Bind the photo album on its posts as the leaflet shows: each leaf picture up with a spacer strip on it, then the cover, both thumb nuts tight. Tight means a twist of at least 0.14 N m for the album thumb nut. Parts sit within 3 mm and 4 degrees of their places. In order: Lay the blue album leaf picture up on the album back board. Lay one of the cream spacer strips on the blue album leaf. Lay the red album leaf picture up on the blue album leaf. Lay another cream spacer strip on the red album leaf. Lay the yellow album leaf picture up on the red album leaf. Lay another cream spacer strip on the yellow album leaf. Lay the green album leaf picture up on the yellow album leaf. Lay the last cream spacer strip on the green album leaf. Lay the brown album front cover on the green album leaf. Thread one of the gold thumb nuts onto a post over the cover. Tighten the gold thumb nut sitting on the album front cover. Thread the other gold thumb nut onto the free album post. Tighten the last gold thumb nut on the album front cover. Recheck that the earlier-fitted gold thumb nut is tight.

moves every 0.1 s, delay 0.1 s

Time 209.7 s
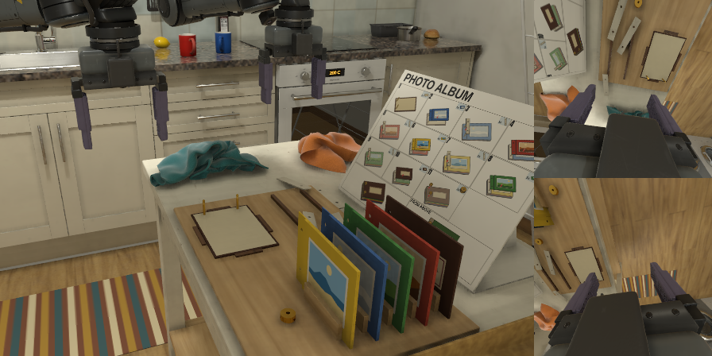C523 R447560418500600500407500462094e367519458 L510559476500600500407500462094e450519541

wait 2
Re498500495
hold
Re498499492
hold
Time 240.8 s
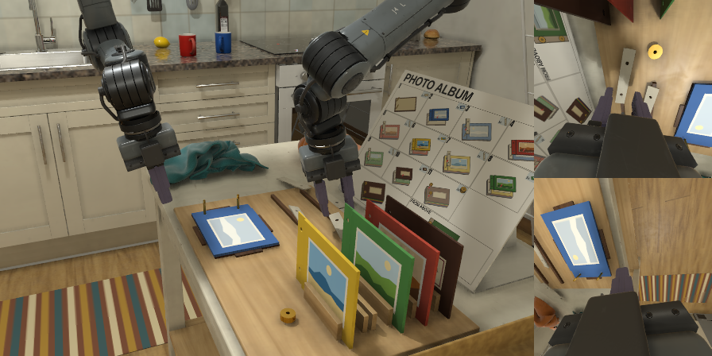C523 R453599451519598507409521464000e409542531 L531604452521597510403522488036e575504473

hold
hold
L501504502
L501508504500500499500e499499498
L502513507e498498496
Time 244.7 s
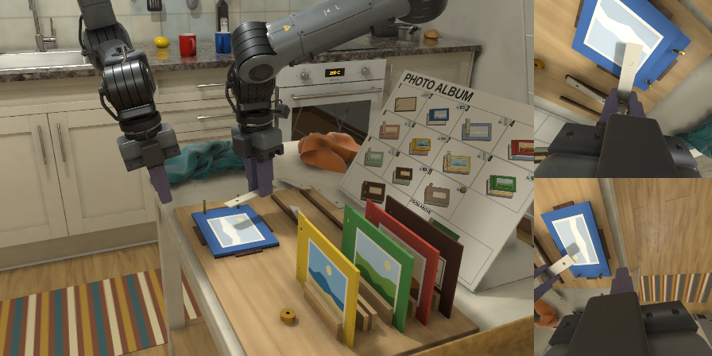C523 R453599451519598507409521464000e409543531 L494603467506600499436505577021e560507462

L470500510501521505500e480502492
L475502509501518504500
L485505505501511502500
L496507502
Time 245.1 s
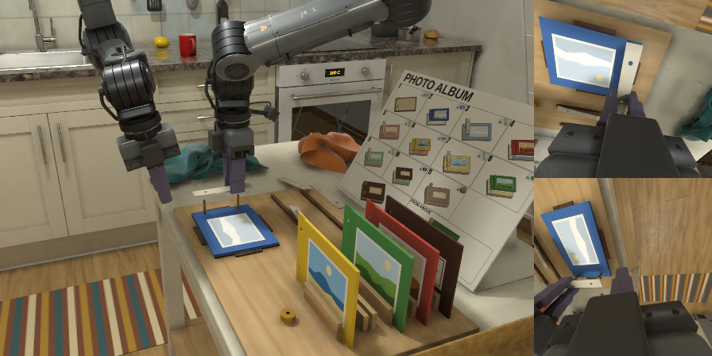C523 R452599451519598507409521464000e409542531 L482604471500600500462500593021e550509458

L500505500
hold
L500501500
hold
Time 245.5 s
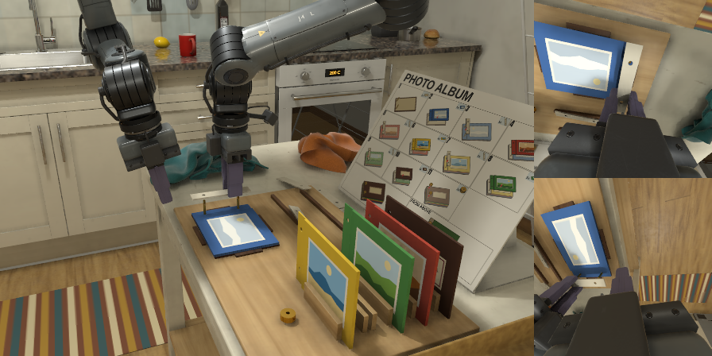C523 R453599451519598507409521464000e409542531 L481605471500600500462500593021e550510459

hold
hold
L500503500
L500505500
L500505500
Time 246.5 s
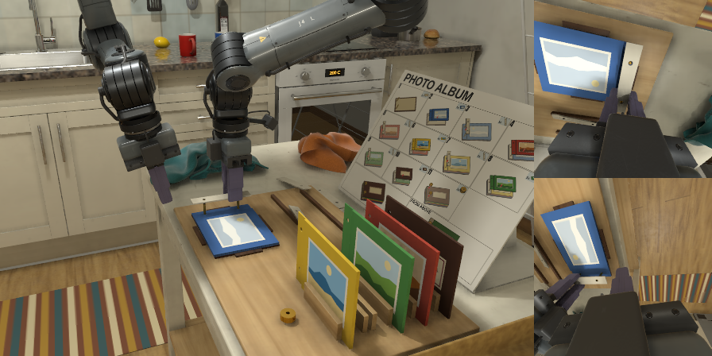C523 R453599451519598507409521464000e409542531 L482608471500600500462500593021e550511459

L500505500
L500509500
L500511500
L500510500
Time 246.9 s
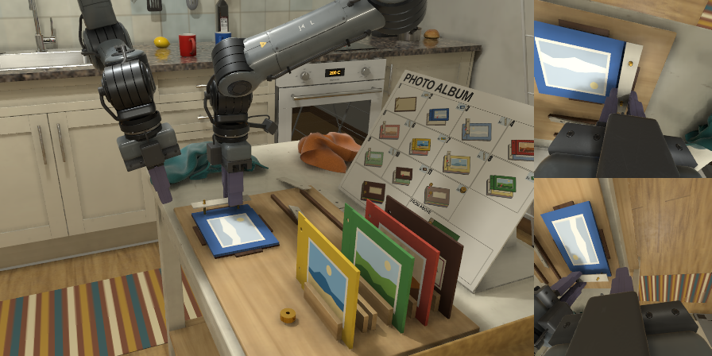C523 R453599451519598507409521464000e409542531 L482611471500600500462500593021e550512460

L500507500500500500510
L500504500500500500508
hold
hold
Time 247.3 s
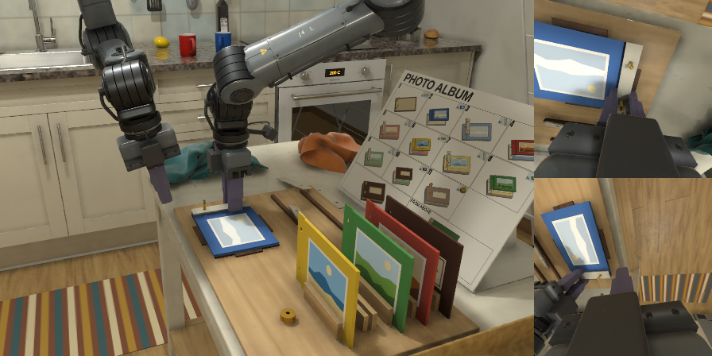C523 R453599451519598507409521464000e409542531 L482613471500600500462500593021e550513461

hold
hold
hold
hold
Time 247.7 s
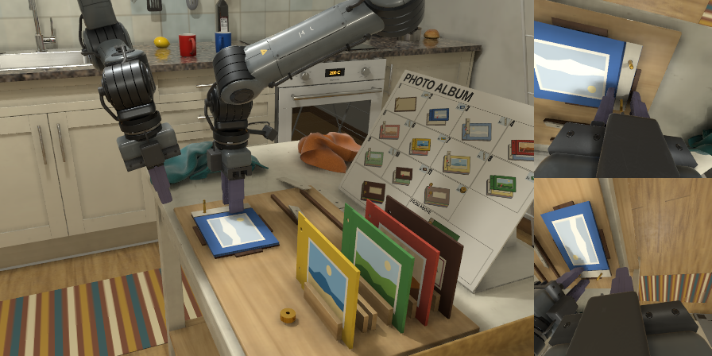C523 R453599451519598507409521464000e409542531 L482613471500600500462500593031e550513461

hold
hold
hold
L500492500
L500483499
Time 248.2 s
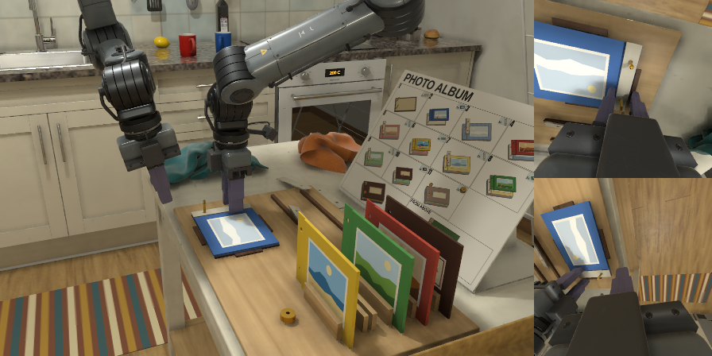C523 R453599451519598507409521464000e409542531 L482612471500600500462500593029e550512461

L504473495500497500500
L510467488499493500495e513483492
L522469475499487500500
L531473463499481501500
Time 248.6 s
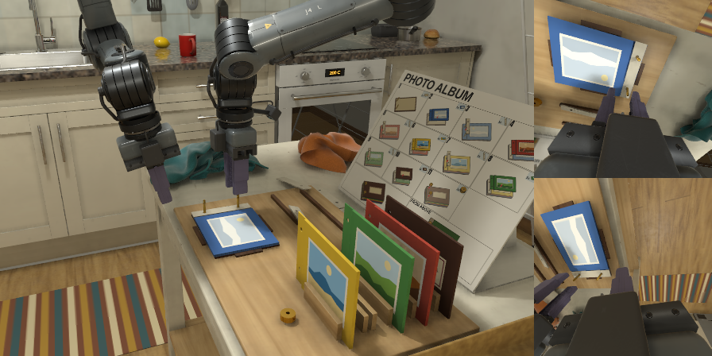C523 R452599451519598507409521464000e409542531 L486599465500600499452501588029e556505458

L536476457498477501500
L537478455498476501500
L537478455498477501500
L538478455498477500500e525475507
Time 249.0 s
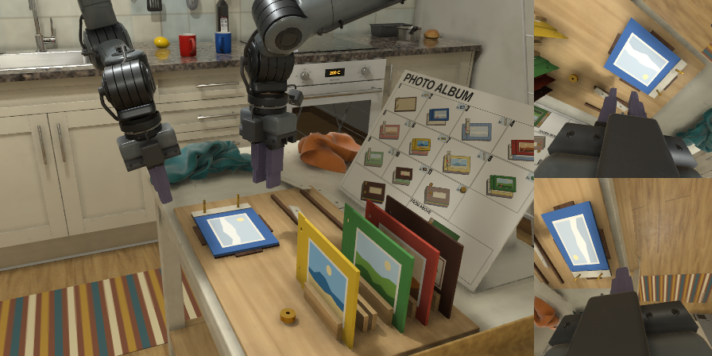C523 R453599451519598507409521464000e409542531 L503588446499600496425502566024e572495462

L538480455498476500500e521478507
L538482454497476501500e518482508
L538486455497476501500e514486507
L539489454498475501500e509488504
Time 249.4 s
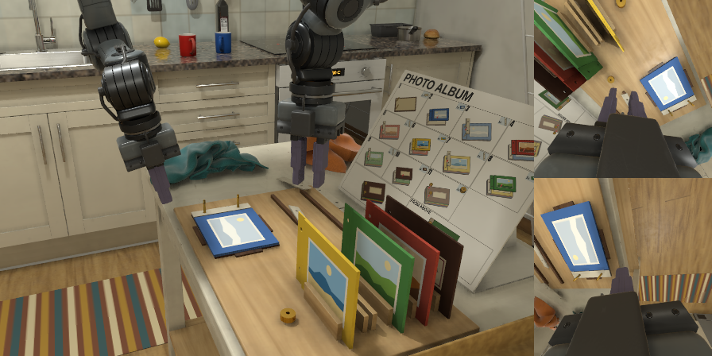C523 R453599451519598507409521464000e409542531 L520581426500600492406503534024e580487465

L539492453498476501500
L540495452497476501500
L540497452497475500500
L540499453497474500500
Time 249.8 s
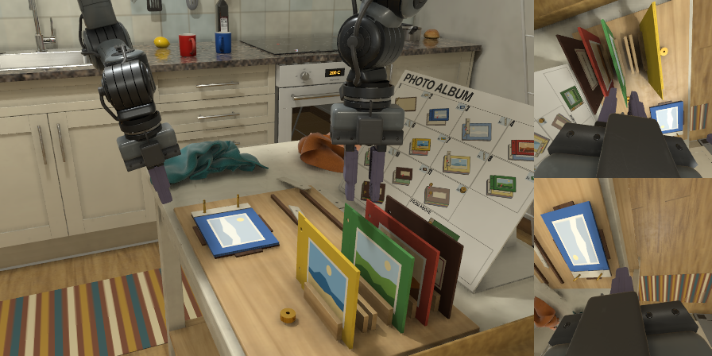C523 R453599451519598507409521464000e409542531 L538578405502599489400502496024e580484465

L539500453497475501500
L537502457498477501500
L524507472498485500500
L510510487499494500500
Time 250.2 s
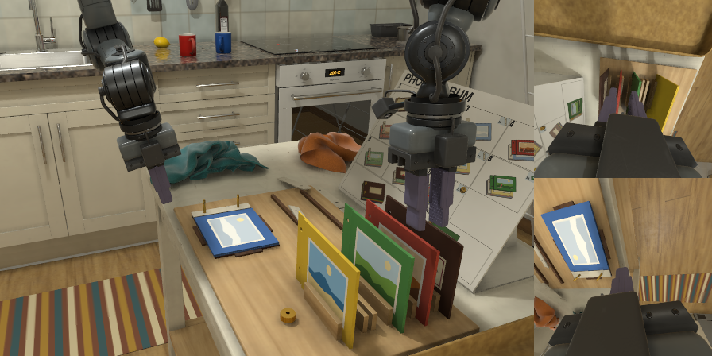C523 R453599450519598507409521464000e409542531 L553579387505599488407500464024e575485460

L502508497500498500500
hold
hold
hold
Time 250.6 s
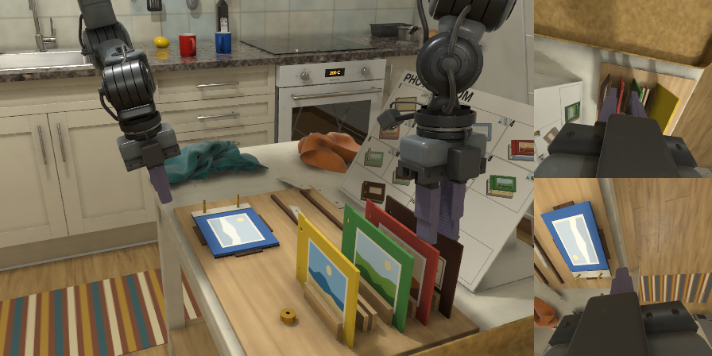C523 R453599451519598507409521464000e409542531 L553581387505599488407500462024e574486459

L500501500
hold
L500504500
L500512500
L500520501e495506498
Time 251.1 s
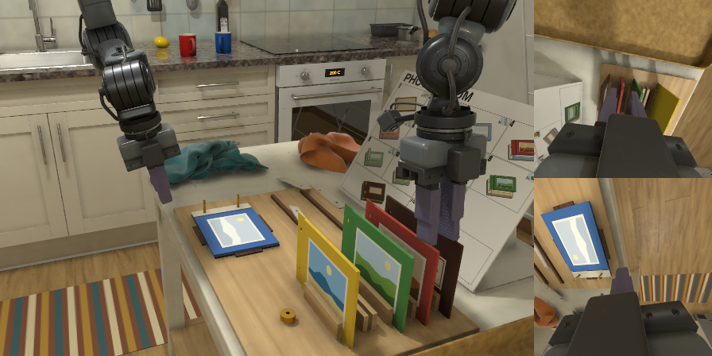C523 R453599451519598507409521464000e409542531 L554583387505599488407500462024e573487459

L500524501e493508497
L500525499e491510498
L500524499
L500520500
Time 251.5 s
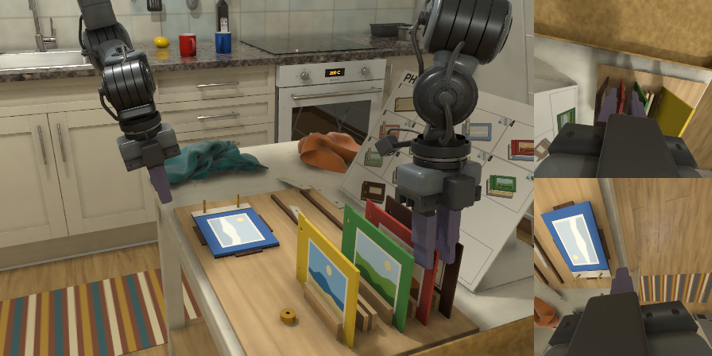C523 R453599451519598507409521464000e409543531 L553593387505599488407500462024e569491458

L500513500
L500506500
L500502500
hold
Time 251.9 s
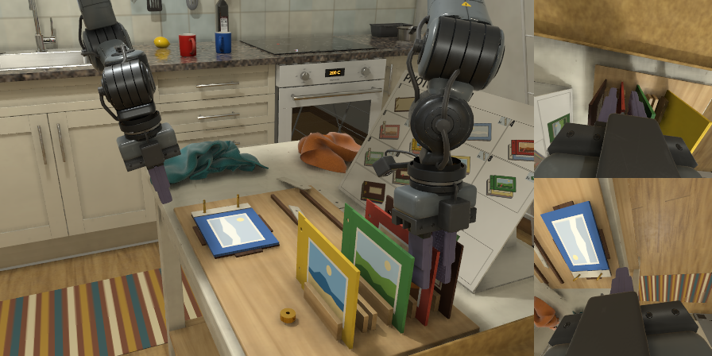C523 R453599451519598507409521464000e409543531 L553598387505599488407500462024e567493457

L500500500499500500476
hold
hold
hold
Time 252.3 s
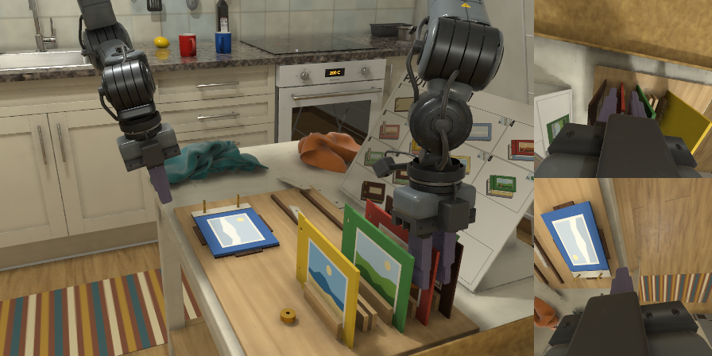C523 R453599451519598507409521464000e409543531 L553598387505599487407500462024e568493458

hold
hold
hold
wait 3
L500491500
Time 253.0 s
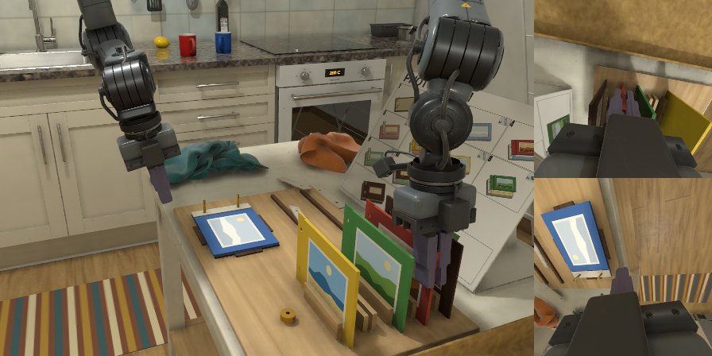C523 R453599451519598507409521464000e409543531 L554598387505599487407500462009e568493458

L499481502
L495475510
L490475523501500500500
L484482540
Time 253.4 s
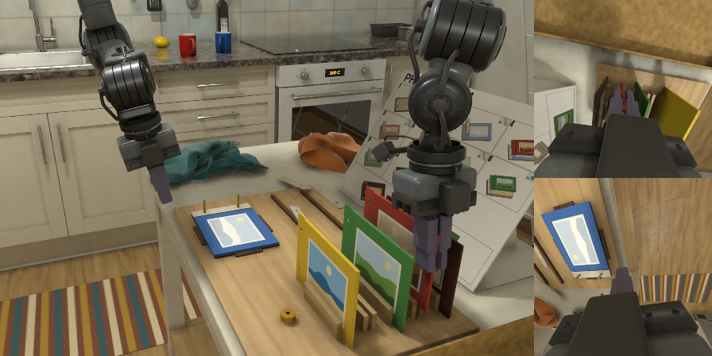C523 R453599451519598507409521464000e409543531 L552590390505599487407500462009e575489462

L480489552e527495526
L477493557e524495525
L477493556500500501500e520496523
L477496551499501503500e518498524
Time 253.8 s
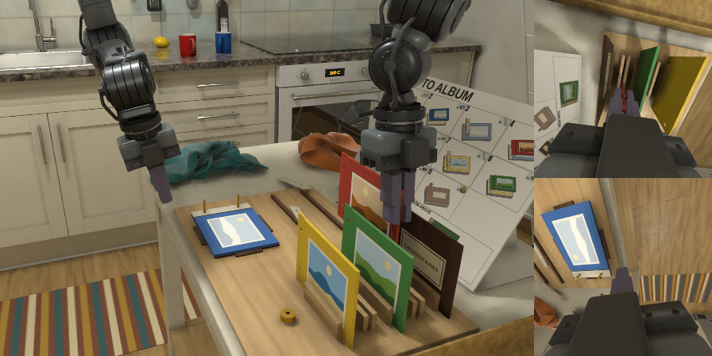C523 R453599451519598507409521464000e409542531 L543584412505599486407500462009e586487473

L476497544498501506500
L475499535496501510500
L474501526493502513500
L473503517491503517500
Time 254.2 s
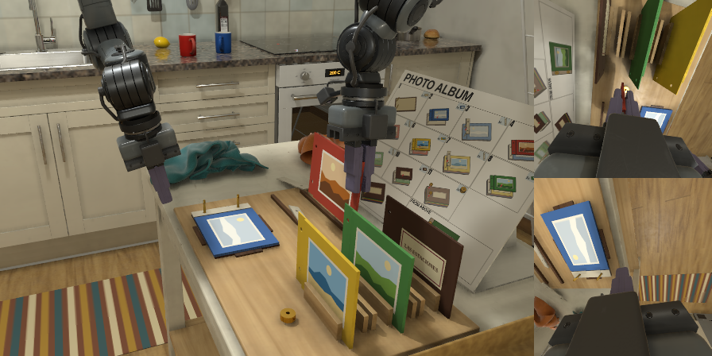C523 R453599451519598507409521464000e409542531 L532583430494598481407488464009e593487485

L473504509489504521500
L473504503488504523500
L473504500487504523500
L473504499486504524500
